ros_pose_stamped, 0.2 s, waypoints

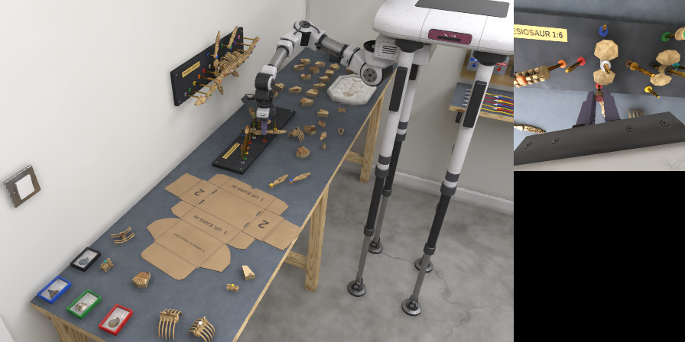R 599 311 72, 0 -1 -100, 32 -95 1, 15. Base. Camera -130 1753 1062, 38 -71 -60, -89 -46 -1
pose: {position: {x: 0.5993, y: 0.3108, z: 0.0723}, orientation: {x: 0.987, y: 0.162, z: 0.000, w: 0.003}}
gripper: {position: 0.0146}
base: {forward: 0.0000, left: 0.0000, turn_left: 0.000}

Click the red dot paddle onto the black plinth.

pose: {position: {x: 0.5995, y: 0.3109, z: 0.0645}, orientation: {x: 0.987, y: 0.162, z: 0.000, w: 0.003}}
gripper: {position: 0.0001}
base: {forward: 0.0003, left: 0.0000, turn_left: 0.000}
